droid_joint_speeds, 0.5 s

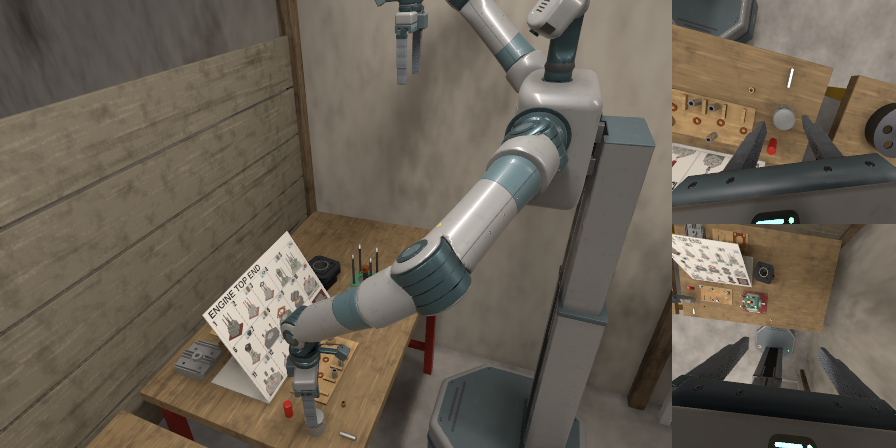R joints 133 24 -90 103 -47 97 -98, 438 -60 705, 0 0 -100, 0 -100 0, 128. L joints 62 76 -101 84 -93 51 -147, 449 635 82, 0 -1 -100, -40 92 -1, 66. Torso joints 926. Base. Camera 63 1199 977, 39 -77 -50, -90 -42 -6

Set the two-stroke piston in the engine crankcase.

[0.00, 0.00, 0.00, 0.00, 0.00, 0.00, 0.00, 0.00, -0.08, -0.07, -0.01, -0.10, 0.01, -0.10, 0.11, 0.48, 0.000, 0.000, 0.000, 0.000]
